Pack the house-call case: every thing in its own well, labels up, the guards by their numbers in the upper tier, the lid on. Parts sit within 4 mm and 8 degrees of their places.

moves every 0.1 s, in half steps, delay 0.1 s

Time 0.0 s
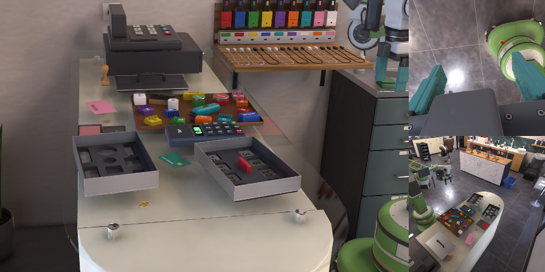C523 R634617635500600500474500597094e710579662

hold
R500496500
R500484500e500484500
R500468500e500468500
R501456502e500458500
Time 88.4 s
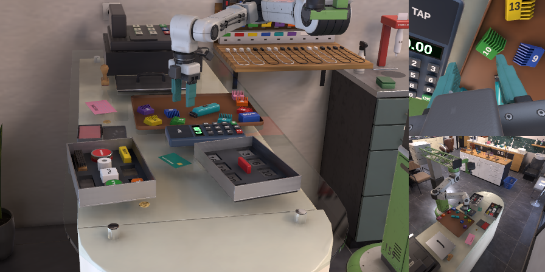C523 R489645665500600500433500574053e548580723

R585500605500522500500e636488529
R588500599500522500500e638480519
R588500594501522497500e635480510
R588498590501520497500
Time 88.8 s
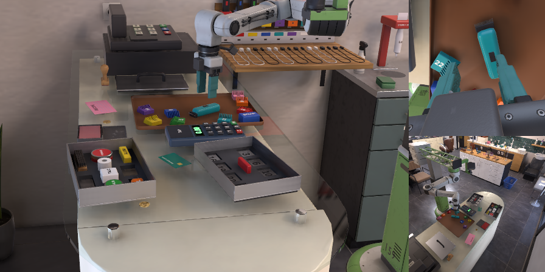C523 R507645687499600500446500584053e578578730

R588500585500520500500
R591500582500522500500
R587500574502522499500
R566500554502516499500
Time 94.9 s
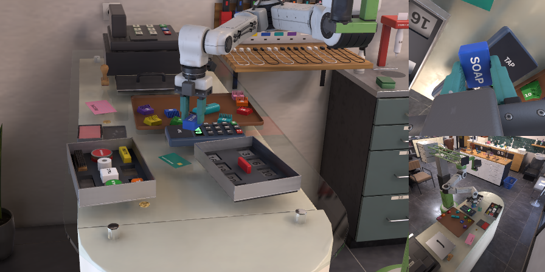C523 R492644620500600500406500534038e552579687

R409498389500454500500
R407498390501454502500
R407500390499452503500
R408498392499452503500
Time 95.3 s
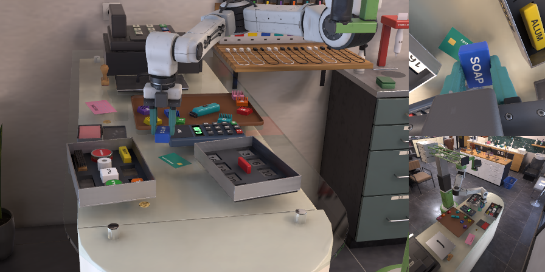C523 R473644596501600500400501500038e525578669

R412498396498454501500e420494390
R434498421500466500500
R458500452499478503500
R479514481499490503500
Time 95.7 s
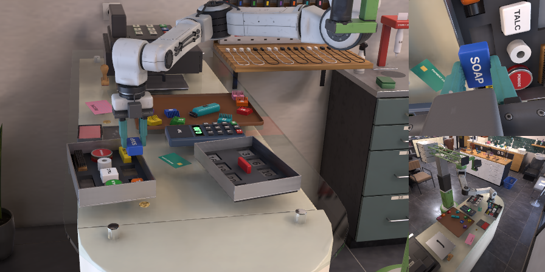C523 R457644577501600500404501471038e509577647

R493530495
R498534501
R501528502
R501516502
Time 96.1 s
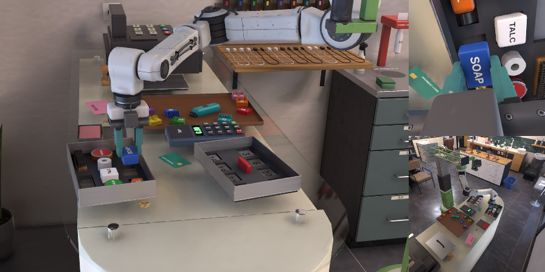C523 R455650575500600500405500469038e507580643

hold
hold
hold
R501508502
R501520502
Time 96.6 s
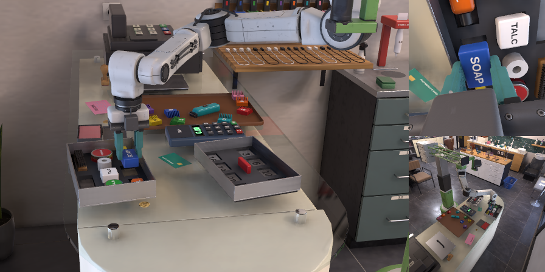C523 R455652575500600500405500469038e507582643

R501530502
R500530500e501510497
R500526500
R500518500500500500510
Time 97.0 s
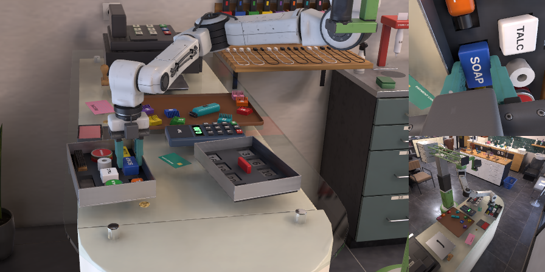C523 R455658576500600500405500469038e508584643

R502508499500500500507
hold
hold
hold
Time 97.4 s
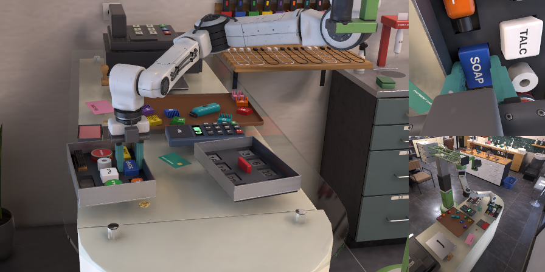C523 R455659575500600500405500469042e508586642

hold
hold
hold
R500482500
R500464500
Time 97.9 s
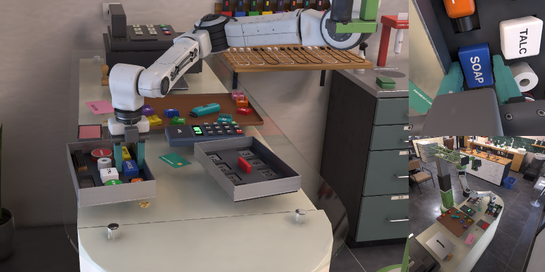C523 R455659575500600500405500469045e508585642

R500446500
R502444504
R507462519500506500500
R517486538500512500500e519490538
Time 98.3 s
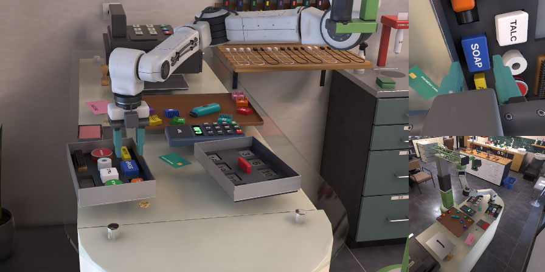C523 R455649576500600500405500469045e508581644

R532498578500522500500e538492568
R546500609500532500500e564498596
R555500627500536500500e579500604
R556500626499536498500e588500599
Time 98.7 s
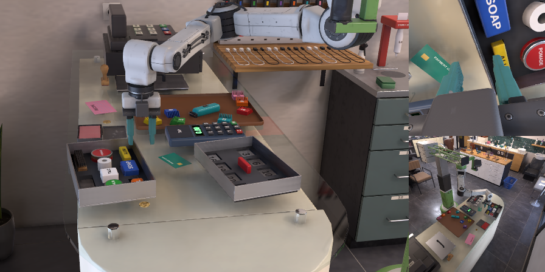C523 R463648594499600500401499487045e516579657

R555500627499536498500e592498590
R555500627502538499500e597498581
R555498627502538499500e598496572
R555498627499536498500e604496564
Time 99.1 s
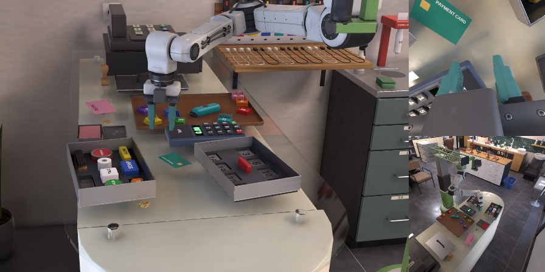C523 R475648621499600500401499514045e535579677

R555500627499536498500e606496556
R555500627502538499500e604494547
R555500627502538499500e602490538
R555500627500536500500
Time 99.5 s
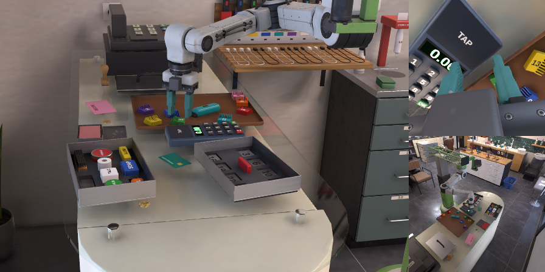C523 R486648648500600500409500541045e558578689

R553500628500536500500
R552500626500536500500
R555500627502538499500e581490511
R554500621502536499500
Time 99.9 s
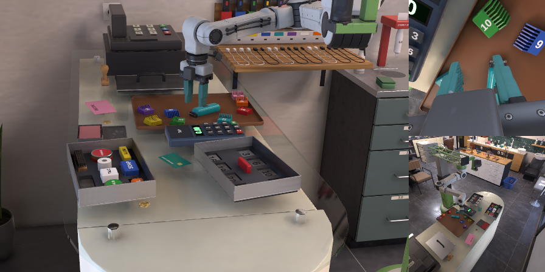C523 R497648675500600499423500564045e579578695

R539508592500526500500
R524518557500516500500
R511516526502508499500
hold
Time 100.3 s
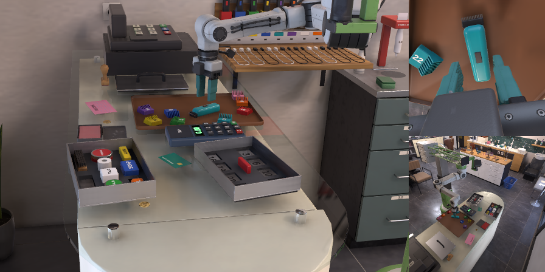C523 R505651692500600500435500576045e590578695

R499500498500500500500
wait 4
R499500498
hold
hold
hold
R500510500
